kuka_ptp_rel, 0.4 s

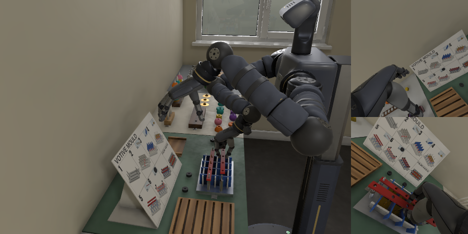R joints 69 -4 -105 117 34 -108 120, 321 98 118, 0 0 -100, 100 0 0, 6, tips 15 31 124, 16 59 126, 7 45 63, -10 43 56, -22 42 51. L joints 91 85 -58 116 86 -88 30, 450 400 427, 0 0 -100, -100 0 0, 96, tips 15 12 123, 21 -106 124, 4 -106 125, -13 -107 122, -28 -104 102. Torso joints 754. Base. Camera 319 1250 813, 16 -90 -41, -98 -17 -1

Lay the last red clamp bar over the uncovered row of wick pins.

R: PTP_REL {A1 -0.32, A2 -0.16, A3 -0.35, A4 -0.25, A5 -0.60, A6 -0.15, A7 0.30}
R: GRIP(0.0)
